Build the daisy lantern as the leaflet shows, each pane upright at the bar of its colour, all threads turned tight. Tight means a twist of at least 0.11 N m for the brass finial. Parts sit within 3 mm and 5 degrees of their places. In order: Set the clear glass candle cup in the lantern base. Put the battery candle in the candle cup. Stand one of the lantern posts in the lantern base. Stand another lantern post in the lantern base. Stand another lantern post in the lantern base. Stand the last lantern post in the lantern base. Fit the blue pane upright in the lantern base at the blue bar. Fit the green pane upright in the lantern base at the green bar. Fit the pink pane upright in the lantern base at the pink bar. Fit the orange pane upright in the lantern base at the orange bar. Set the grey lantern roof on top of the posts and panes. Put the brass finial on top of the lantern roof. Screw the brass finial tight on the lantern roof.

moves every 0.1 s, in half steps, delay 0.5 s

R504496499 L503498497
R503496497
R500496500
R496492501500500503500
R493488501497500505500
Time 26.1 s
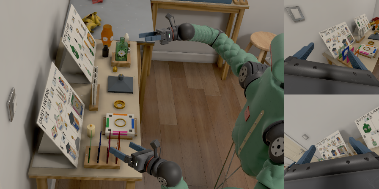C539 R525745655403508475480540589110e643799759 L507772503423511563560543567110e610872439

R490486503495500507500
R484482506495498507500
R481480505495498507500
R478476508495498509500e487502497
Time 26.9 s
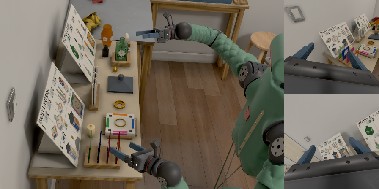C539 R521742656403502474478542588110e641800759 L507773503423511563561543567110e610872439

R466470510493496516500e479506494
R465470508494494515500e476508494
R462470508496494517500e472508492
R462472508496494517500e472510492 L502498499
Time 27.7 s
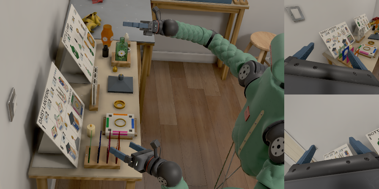C539 R505731661407479470463545582110e634801757 L507773503423511563560543567110e610872439

R462486492506488516500e464506488
R461490491507486515500e464502488
R461492488509486514500e460498487
R460500484510486512500e461500488
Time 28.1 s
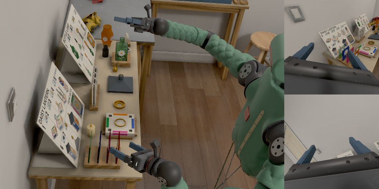C539 R496726662413466464452541578110e628801755 L507772504423511563560543567110e610872439

R460506481511484509500e461494488
R461510478515484508500
R462516477516484507500
R464524476519484505500e459490485
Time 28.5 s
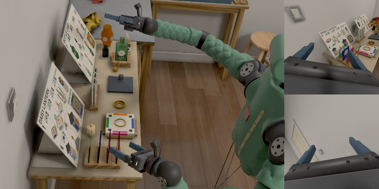C539 R487724660421459454441531574110e621801753 L507772504423511563560543567110e610872439

R464530476520484502500
R464534478523484499500
R464536478524484498500e463478487
R465542480526486497500e460482484
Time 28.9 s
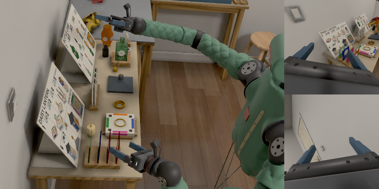C539 R478726657429459443431521570110e615799752 L507773504423511563560543567110e610872439

R465548483526486494500e459482482
R467548489528488492500e463480484
R469550494529490491500e463476484
R470552499529490488500e467474486
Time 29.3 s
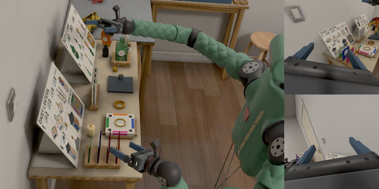C539 R470734652438469428423509563110e608795749 L507773504423511563561543567110e610872439

R471552503528492487500e466476484
R472552508528492487500e469476484
R476550512528494487500e469474484
R479546518527496485500e473472486
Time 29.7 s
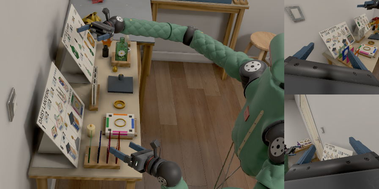C539 R462745649444487418417501556110e602791747 L507773504423511563561543567110e610872439

R481544521527498485500
R484540524525500487500
R485538526522500486500
R488534529522500486500
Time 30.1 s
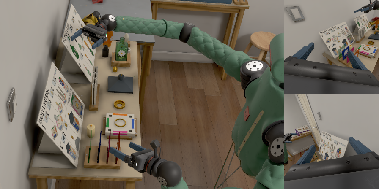C539 R454759651450512414413498550110e595783744 L507773504423511563560543567110e610872439

R489530530521502488500e480476488
R490524529519502489500
R495518525517502489500
R495516525515502490500
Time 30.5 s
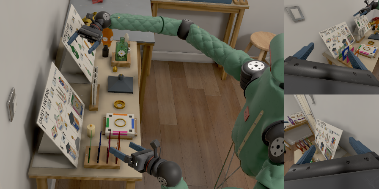C539 R450769656454532417413498548110e592778743 L507772504423511563560543567110e610872439

R495512522514502491500
R497510518510502494500
R500506513507502496500e486490493
R502504509506502498500
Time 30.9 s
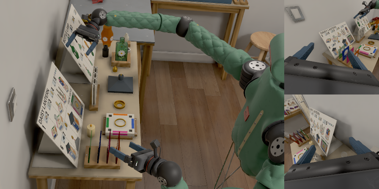C539 R447775663457548424413500549110e590773742 L507772503423511563560543567110e610872439

R501500504
R501498502502500499500
hold
hold
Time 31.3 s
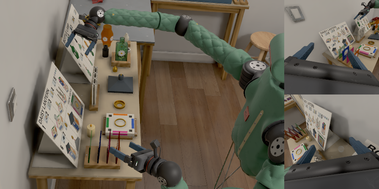C539 R446778668458556428414500550110e589771741 L507773504423511563561543567110e611871439

hold
hold
hold
R503494497
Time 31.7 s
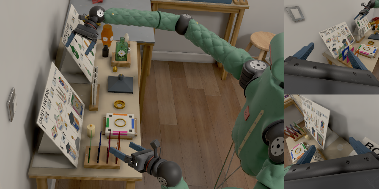C539 R446779669459557429414500551110e589770741 L507773504423511563561543567110e611871439

R503492495
R505492496
R505494496
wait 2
R499500496502504499460
R496506495506510498460
